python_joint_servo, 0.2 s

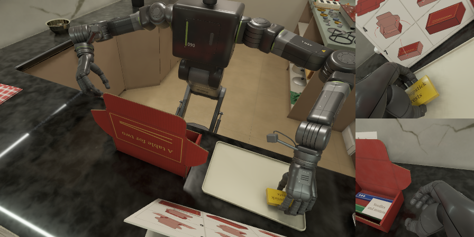R joints 35 68 -21 113 87 -57 43, 468 -254 174, 0 64 -77, 100 1 0, 30, tips 15 25 124, 22 69 125, 4 69 125, -12 70 121, -28 72 109. L joints 87 68 -100 85 68 -43 36, 554 446 30, 0 0 -100, -99 -11 0, 45, tips 16 -15 124, 21 -75 125, 4 -75 125, -12 -74 122, -28 -72 109. Torso joints 290. Base. Camera 919 213 621, -67 -24 -71, -37 93 4
right.servo_j([0.604, 1.187, -0.364, 1.977, 1.510, -0.999, 0.759])
right.gripper.move(0.030)
right.move_thumb(0.015, 0.025, 0.124)
right.move_index(0.022, 0.069, 0.125)
right.move_middle(0.004, 0.069, 0.125)
right.move_ring(-0.012, 0.070, 0.121)
right.move_little(-0.028, 0.072, 0.109)
left.servo_j([1.522, 1.183, -1.742, 1.488, 1.183, -0.747, 0.622])
left.gripper.move(0.045)
left.move_thumb(0.016, -0.015, 0.124)
left.move_index(0.021, -0.075, 0.125)
left.move_middle(0.004, -0.075, 0.125)
left.move_ring(-0.012, -0.074, 0.122)
left.move_little(-0.028, -0.072, 0.109)
torso.move(0.290)
base.move(0.000, 0.000, 0.000)

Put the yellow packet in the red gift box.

right.move_index(0.021, 0.070, 0.125)
left.servo_j([1.591, 1.206, -1.698, 1.589, 1.182, -0.874, 0.649])
left.gripper.move(0.030)
left.move_thumb(0.016, -0.028, 0.123)
left.move_index(0.021, -0.068, 0.124)
left.move_middle(0.004, -0.073, 0.124)
left.move_ring(-0.012, -0.071, 0.121)
